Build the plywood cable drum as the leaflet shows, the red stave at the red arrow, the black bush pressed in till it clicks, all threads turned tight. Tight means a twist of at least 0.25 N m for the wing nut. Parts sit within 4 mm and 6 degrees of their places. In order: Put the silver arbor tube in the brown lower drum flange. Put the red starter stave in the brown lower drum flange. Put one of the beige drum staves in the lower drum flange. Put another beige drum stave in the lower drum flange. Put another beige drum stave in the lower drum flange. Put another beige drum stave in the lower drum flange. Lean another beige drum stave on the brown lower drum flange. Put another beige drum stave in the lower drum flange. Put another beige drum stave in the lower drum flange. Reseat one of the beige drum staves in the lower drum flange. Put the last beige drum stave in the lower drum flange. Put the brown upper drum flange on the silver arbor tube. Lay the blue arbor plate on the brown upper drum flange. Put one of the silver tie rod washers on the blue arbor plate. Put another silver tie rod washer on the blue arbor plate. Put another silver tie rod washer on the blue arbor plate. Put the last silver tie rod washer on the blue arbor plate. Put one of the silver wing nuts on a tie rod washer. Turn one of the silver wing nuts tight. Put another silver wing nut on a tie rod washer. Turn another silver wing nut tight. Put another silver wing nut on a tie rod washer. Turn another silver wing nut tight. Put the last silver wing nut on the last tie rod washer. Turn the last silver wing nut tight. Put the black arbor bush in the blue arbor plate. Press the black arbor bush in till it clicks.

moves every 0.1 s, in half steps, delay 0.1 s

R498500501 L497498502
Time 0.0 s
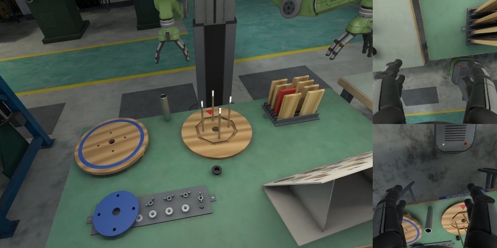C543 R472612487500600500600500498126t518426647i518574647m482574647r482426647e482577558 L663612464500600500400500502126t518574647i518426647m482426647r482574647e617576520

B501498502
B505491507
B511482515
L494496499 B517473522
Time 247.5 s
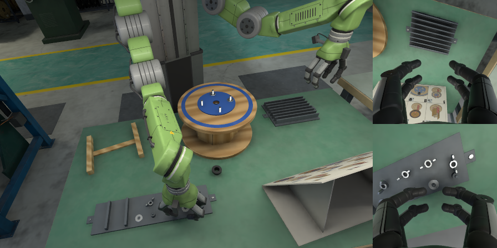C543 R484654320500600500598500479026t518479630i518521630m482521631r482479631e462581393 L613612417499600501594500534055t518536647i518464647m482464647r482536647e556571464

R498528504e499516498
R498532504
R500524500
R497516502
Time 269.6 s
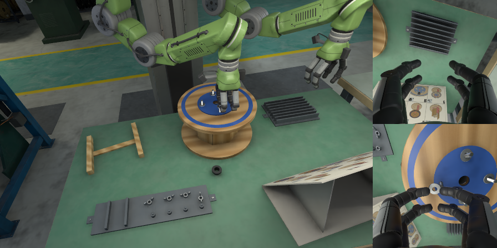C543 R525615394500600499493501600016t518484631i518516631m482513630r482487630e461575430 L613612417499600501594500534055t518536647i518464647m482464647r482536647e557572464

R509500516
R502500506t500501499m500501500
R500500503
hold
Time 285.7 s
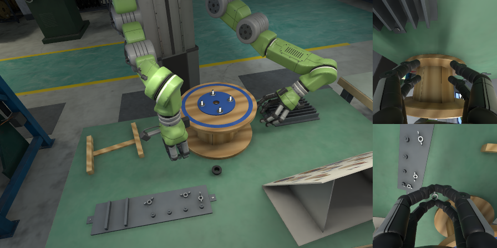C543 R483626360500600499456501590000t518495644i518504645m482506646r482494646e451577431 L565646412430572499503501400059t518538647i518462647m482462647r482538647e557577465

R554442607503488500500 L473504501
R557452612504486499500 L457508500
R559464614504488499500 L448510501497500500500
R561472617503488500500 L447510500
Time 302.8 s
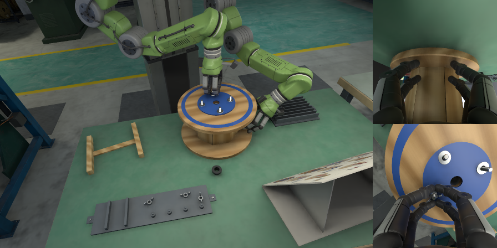C543 R515619423501600499454499411000t518494646i518507646m482507646r482494645e444575447 L547653411431572498504500400060t519538647i518462647m482462647r482538647e546591472

R500500500502616499500
R501500502500620500500r500502500
R502500499499622498500m500496498e504516499
R502500499499622498500e502506499 Li500505500
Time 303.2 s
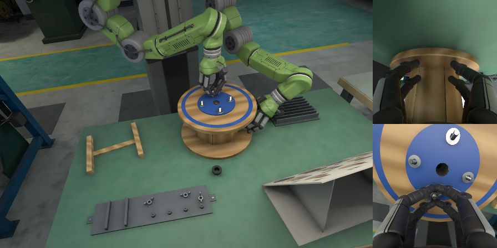C543 R515619423501600499403501477000t518494646i518507646m482508646r482495645e445579447 L547653411431572498504501400060t518538646i518462646m482462647r482538647e546591472

R502500499502620499500e500500500
R500500500502620499500e500498500
R500500497502620499500e500500500
R500500497500618500500e500496500 Le498504501
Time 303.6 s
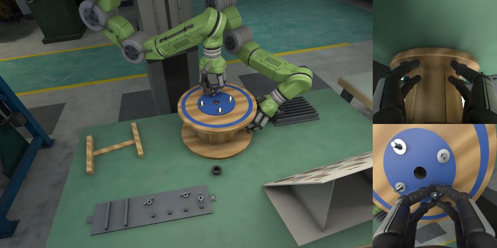C543 R515619423501600499420501560000t518494646i518507646m482508646r482495645e445579447 L547653411431572498504501400060t518538646i518462646m482462647r482538647e546591472

R499500498500600500500
R499500498500578500500e500500500 Le500504500
R500500497502566499500
R499500498502564499500e500498500 Lt501498500e498504501
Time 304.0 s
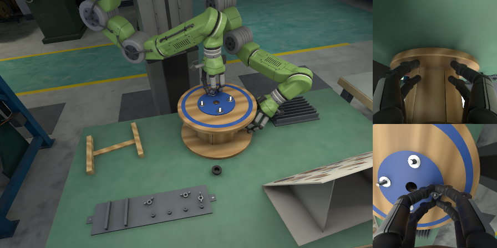C543 R515619423501600499470501595000t518494646i518507646m482508646r482495645e445579447 L547653411431572498504501400060t518538646i518462646m482462647r482538647e546591472

R500500500500564500500 Lt501498501
R500500500500560500500e500500500 Le498504501
R502500499500538500500
R502500499502516499500m500496498
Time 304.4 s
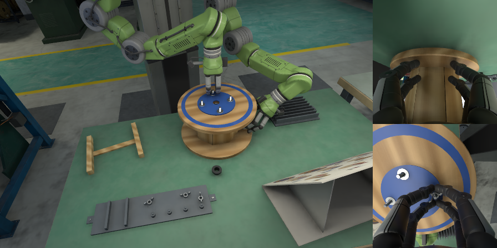C543 R515619423500600499508501600000t518494646i518507646m482508646r482495645e445579446 L547653411431572497504500400059t518538647i518462646m482462647r482538647e545592473

hold
R502500499500500500500
Rr500500499
hold
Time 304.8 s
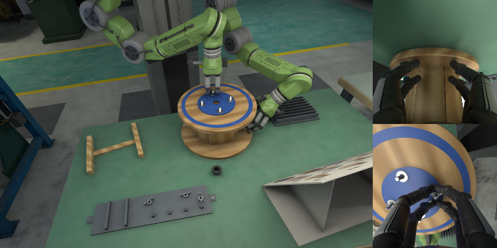C543 R515619423501600499509501600000t518494646i518506646m482508646r482495645e445579446 L547653411431572497504500400059t518538647i518462646m482462647r482538647e545592473

R502500499500506500500 Lt501499499
R502500499500534500500
R502500499502562499500
R500500497500578497500
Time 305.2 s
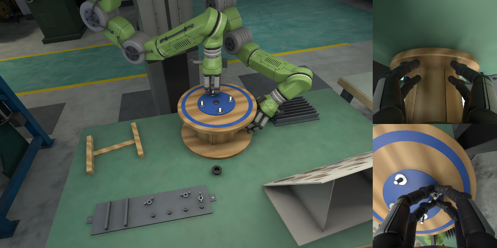C543 R515619423501600499531501595000t518494646i518506646m482508646r482495644e445581446 L547653411431572498504500400060t518538646i518462646m482462647r482538647e546592472

R500500497500576500500 Li500504501
R502500499500550500500t500502499
hold
Ri500498499m500497499
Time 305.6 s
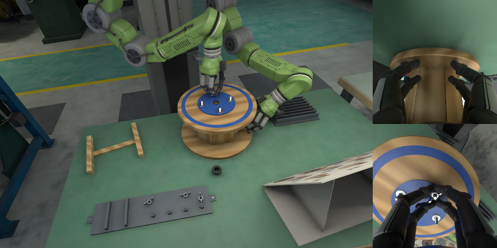C543 R515619423501600499562500578000t518493646i518506646m482508646r482495644e446583446 L547653411431572498504501400060t518538646i518462647m482462647r482538647e546592472

R500500497500502500500
R500500497500506500500 Lt501498501
R500500497500522500500
R502500499500540500500e500494500 Le500504503
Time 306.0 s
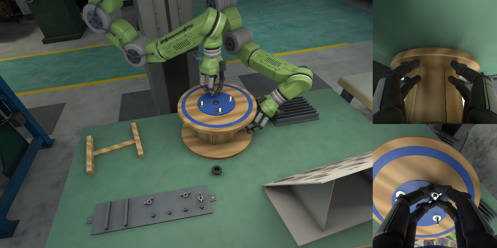C543 R515619423501600499567500574000t518493646i518506646m482508646r482495644e446583446 L547653411431572498504500400059t518538647i518462647m482462647r482538647e546592472

R500500497500550500500e498490501 Lt501498500
R500500497500550500500i500499499e497490500
R500500497500532500500
hold
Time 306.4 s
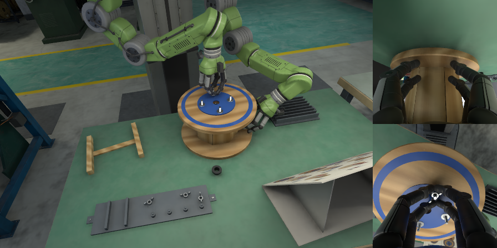C543 R515619423500600499586500552000t518493646i518505645m482508646r482496644e446581446 L547653411431572498504500400059t519538647i518462647m482462647r482538647e546591472

hold
R500500497500456500500t500502499
R500496497500414500500t500498499i500503500m500500499r500496501 Li500503500
R500480497500430500500t500492500i500509501m500507500r500490502
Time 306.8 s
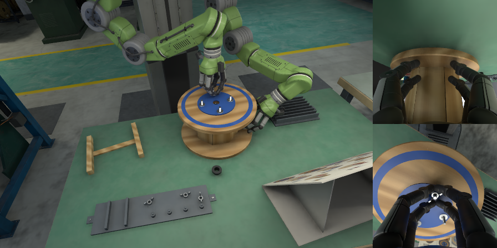C543 R515619423501600499566500575000t518493646i518507645m482508646r482494645e445579446 L547653411431572498504500400059t519538647i518462647m482462647r482538647e546591472

R500462497t500488501i500513502m500512501r500487502
R497452492500494500500i500510501m500510501 Li500504500
R494454482500494500500m500505501
R486470458500490500500t501500500i500501500r500499500 Lt501499500
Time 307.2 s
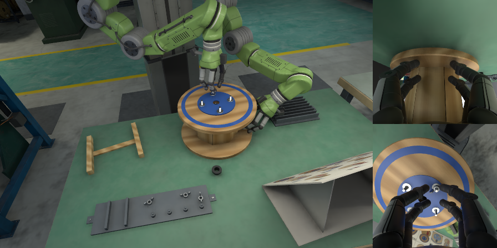C543 R514610421501600499555500583021t518481647i518518647m482518646r482482647e446573446 L547653411431572498504500400059t519537647i518462647m482462647r482538647e546591472

R478486431500484500500t500501500m500499500
R469502406498476501500i500499500r500501500
R464514389498470501500t500501500r500501500 Li500504500
R462520381498468501500t500501500i500499500m500499500r500501500e523510475 Lt501499500
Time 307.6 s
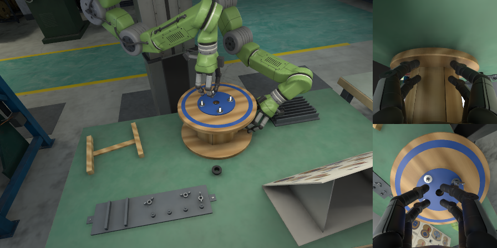C543 R508609403501600500541500591020t518482646i518518647m482518647r482482647e447570444 L547653411431572497504500400059t519538647i518462647m482462647r482538647e546591472

R461524376498468501500t500501500i500499500m500499500r500501500e528514464
R461526376498468501500i500499500r500501500e529510455
R460530377498468501500t500501500i500498500m500499500r500501500
R461540379497468500500i500499500m500499500r500501500
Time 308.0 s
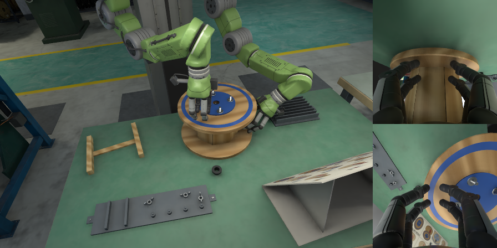C543 R500615377500600501519499598017t518483646i518517647m482517647r482483647e453572435 L547653411431572497504500400059t519538647i518462646m482462647r482538647e545593473

R465552384497466500500
R467562390497466500500
R467570394497466500500
R471574402496468501500 Lt501500499
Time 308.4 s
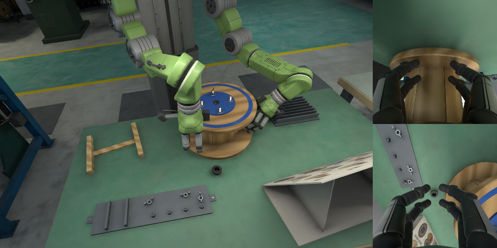C543 R492628354500600502494498600016t518484646i518516647m482516647r482484647e457574421 L547653411431572497504500400059t519538647i518462646m482462647r482538647e545593473

R472574411494472499500 Lt501500500
R478570429496476498500
R485564446496482498500
R491556469497490500500
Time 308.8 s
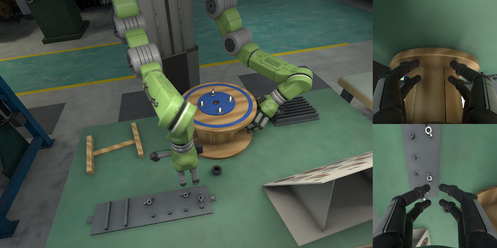C543 R487642338501600501477499597016t518484646i518516647m482516647r482484647e459576409 L547653411431572498504500400060t519537646i518461646m482462647r482538647e545593473

R498544487497496500500
R502526496 Li500505501
R502512499 Lt500501501
R501504502497500500500
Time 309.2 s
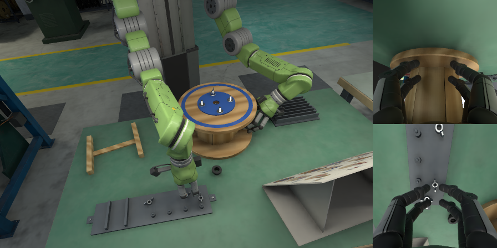C543 R487649336501600501475499597016t518484646i518516647m482516647r482484647e459578407 L547653411431572498504500400059t518538646i518462647m482462647r482538647e545593473

hold
Li500505500
Lt501501500
hold
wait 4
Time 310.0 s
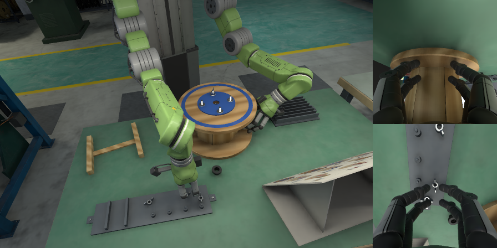C543 R487649336501600500475500597016t518484646i518516647m482516647r482484647e459578408 L547653411431572498504501400059t518538646i518462647m482462647r482538647e545593473

R500498503
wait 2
R500500500
R499502498
R490510497
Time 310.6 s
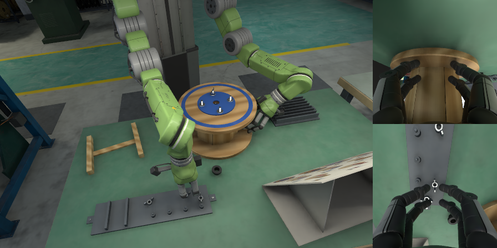C543 R487649336501600500475500597016t518484646i518516647m482516647r482484647e459578408 L547653411431572498504501400059t518538646i518462647m482462647r482538647e545593473

R480520497
R480526497501498502500
R489528498
R496526498 Li500504500
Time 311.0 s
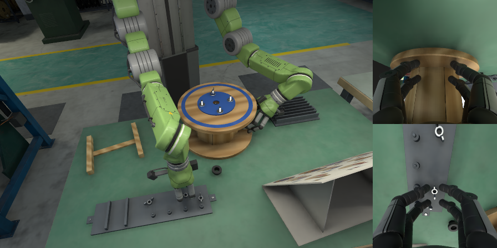C543 R483654336500600500474500597016t518484646i518516647m482516647r482484647e458579407 L547653411431572498504501400059t518538646i518462647m482462647r482538647e545593473

R498524501
hold
R501504502
hold
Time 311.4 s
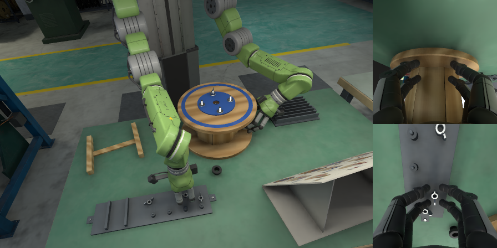C543 R483657336500600500474500597016t518484646i518516647m482516647r482484647e458580407 L547653411431572498504501400059t518538646i518462647m482462647r482538647e545593473

hold
R500498500t500502500i500497500m500497500r500503500
Rt500505500i500495500m500495500r500505500
Ri500495500m500495500r500505500
Rt500505500i500495500m500495500r500505500
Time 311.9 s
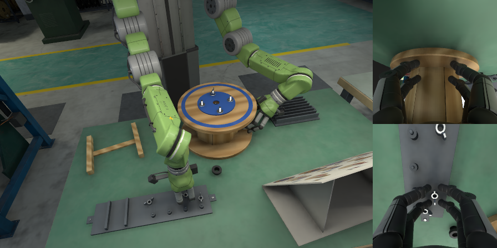C543 R483657336500600500474500597008t518488646i518512647m482512647r482488647e458580407 L547653411431572498504501400059t518538646i518462647m482462647r482538647e545593473

Rt500505500i500495500m500495500r500505500
Rt500505500i500495500m500495500r500505500 Lt501502501
Rt500505500i500494500m500495500r500505500
Rt500505497i500490495m500490495r500510495
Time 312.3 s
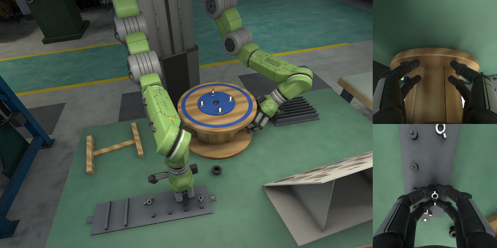C543 R483657336500600500474500597000t518493647i518507647m482508647r482492647e458580407 L547653411431572497504500400059t518538647i518462647m482462647r482538647e545593473

Rt500518490i500473483m500472483r500528483
Rt500526481i500463470m500459468r500541468
R500496500t500521487i500470479m500467477r500534477
R500482500t500521486i500470478m500466476r500534476
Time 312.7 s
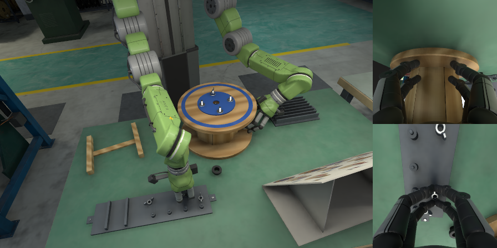C543 R483657336500600500474500597000t518496645i518503645m482506646r482494646e458580407 L547653411431572497504500400059t518538647i518462647m482462647r482538647e545593473

R500462503t500522486i500469478
R506442511t500523485i500468477m500465475r500535475
R517432522500498500500t500525483i500466474m500463472r500537472
R534424542500494500500t500528481i500462470m500460468r500541468
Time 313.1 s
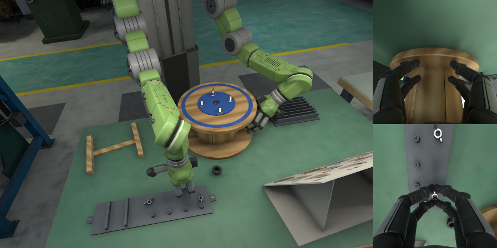C543 R485646338500600500474501596000t518495645i518504645m482506646r482494646e458578410 L547653411431572497504500400059t518538647i518462647m482462647r482538647e545593473

R546422561501490502500t500530478i500459465m500457464r500543464
R556422573501488502500e508474544 Li500505500e500504500
R561424577503488500500e505482524 Le500494497
R560428580503488500500 Lt501502500
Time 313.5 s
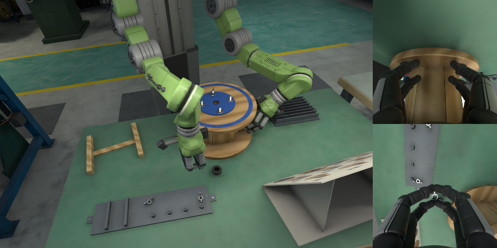C543 R496630351500600499466501594000t519495645i518504645m482506645r482494645e459575419 L547653411431572497504500400059t518538647i518462647m482462647r482538647e545592473

R562432581502488499500
R562440589503486500500
R564448594503486500500
R563462600503486500500
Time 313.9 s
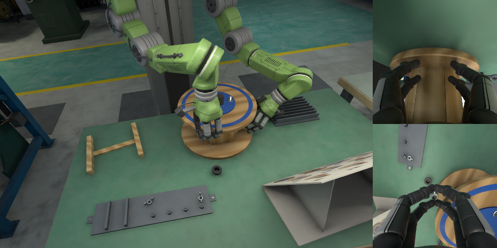C543 R509617369500600499457501590000t519495645i518504645m482506645r482494645e460572427 L547653411431572498504500400059t518538646i518462646m482462647r482538647e546592472

R563472603503488500500 Li500504500
R563478606503488500500
R560482605502488499500
R557484602502488499500
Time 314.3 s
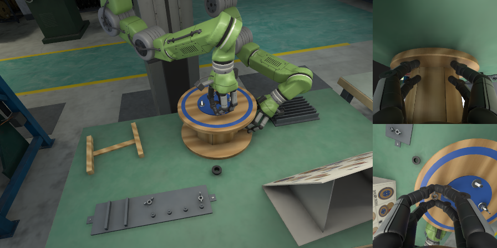C543 R522611391500600499450501586000t519495645i518504645m482506645r482494645e462570434 L547653411431572498504500400060t518538646i518462646m482462647r482538647e546592472

R554488595503488500500
R547494582503490500500e510482517 Le500504500
R538498569502492499500
R527504555502492499500
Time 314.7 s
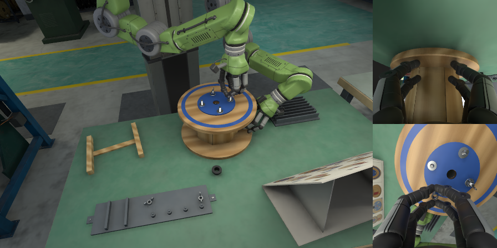C543 R532610408500600499444501583000t519495645i518504645m482506645r482494645e464568438 L547653411431572497504500400060t518538646i518462646m482462647r482538647e545592473

R517508540
R509508521
R503504510502498499500
Li500503501
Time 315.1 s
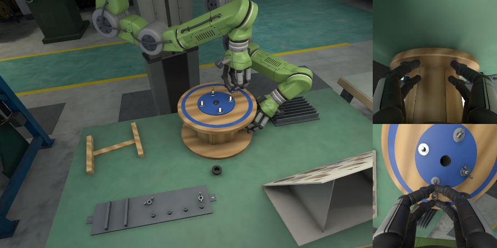C543 R535611414500600499441501581000t519495645i518504645m482506645r482494645e465569439 L547653411431572497504500400060t518538646i518462646m482462647r482538647e545592473

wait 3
Lt501501501
hold
hold
R487502490 Li500503500
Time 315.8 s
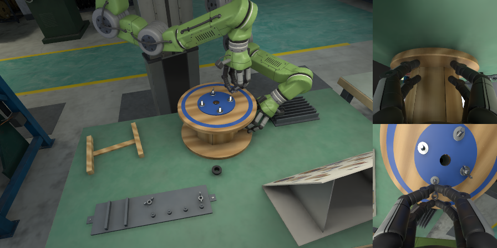C543 R535611414501600500441500581000t519495645i518504645m482506645r482494645e464569439 L547653411431572498504500400059t518538647i518462647m482462647r482538647e546592472

R476504481
R473506481
R476508485
R487512492
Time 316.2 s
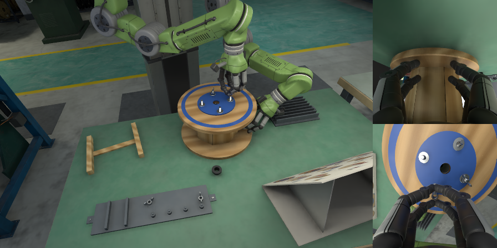C543 R530612411501600500441501581000t519495645i518504645m482506645r482494645e461570440 L547653411431572497504500400059t518538647i518462647m482462647r482538647e545592473

R496516498 Lt501502500
hold
Li500502500
hold
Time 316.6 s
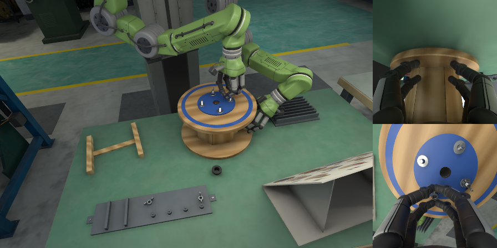C543 R529614411501600500441500581000t519495645i518504645m482506645r482494645e460571440 L547653411431572497504500400059t518538647i518462647m482462647r482538647e545592473

hold
R500504500
R500510500
R499512498
R499512498
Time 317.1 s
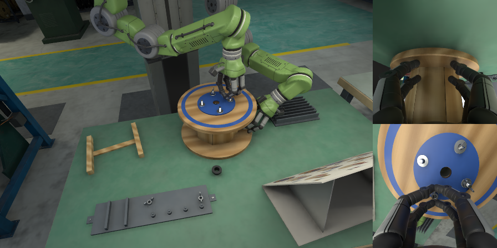C543 R529616411500600500441500581000t519495645i518504645m482506645r482494645e460572440 L547653411431572497504500400060t518538647i518462646m482462647r482538647e545592473

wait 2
Rt500529479i500460466m500458465r500542465 Lt501501500
Rt500521486i500469478m500467477r500533477
Rt500505496i500490494m500488493r500512493
Rt500493501i500508501m500505500r500494500
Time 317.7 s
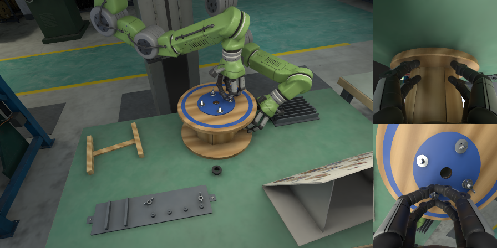C543 R529616411501600500441501581000t519494645i518504645m482507646r482493646e460572440 L547653411431572497504500400060t519538646i518462646m482462647r482538647e545592472

Rt500492502i500510502m500508501r500492501
Rm500508502r500492502
R500498500
R500490500m500502500r500499500
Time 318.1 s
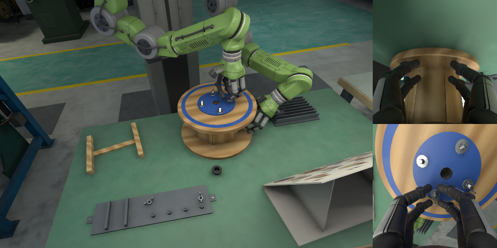C543 R529617410501600500441501581011t519486647i518513646m482515647r482485647e460572440 L547653411431572498504500400060t518538646i518462646m482462647r482538647e545592472

R500480500m500499500
R500476500m500499500r500501500
R498478501
Li500502501
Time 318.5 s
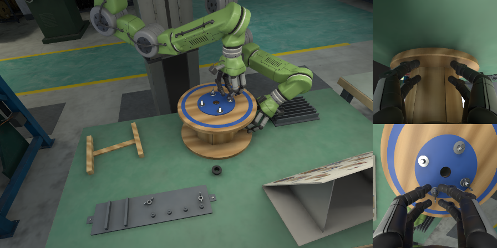C543 R529612411501600500441501581012t519486647i518514646m482514647r482486647e461570440 L547653411431572498504500400060t518538646i518462646m482462647r482538647e545592472

R500496500 Lt501501501
hold
hold
R498498501500482500500t500503500i500497500m500497500r500503500
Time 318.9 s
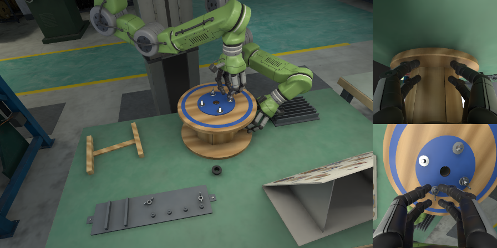C543 R529612411501600500441500581012t519486647i518514646m482514647r482486647e461570440 L547653411431572498504500400059t518538647i518462647m482462647r482538647e546592472

R498498501499462498500t500505500i500495500m500495500r500505500e498504501
R498498504496446498500t500505500m500494500r500506500 Lt501502500
R499496506496438498500t500505500i500495500m500494500r500506500e494504505
R499494506492430496500t500505500i500495500m500494500r500506500 Le502496499
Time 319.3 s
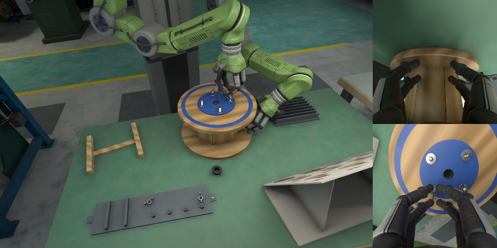C543 R529611411502600498417503555001t519492647i518509647m482508647r482492647e460570440 L547653411431572498504500400059t519538647i518462647m482462647r482538647e545593473

R499496506488424494500t500504500i500495500e483510510
R499496506482420493500t500509495i500487494m500486493r500514493 Le500498500
R498498507480420493500t500513494i500481491m500480490r500520490e471516515
R499494506475420494500t500507497i500491496m500490496r500510496 Le500498500
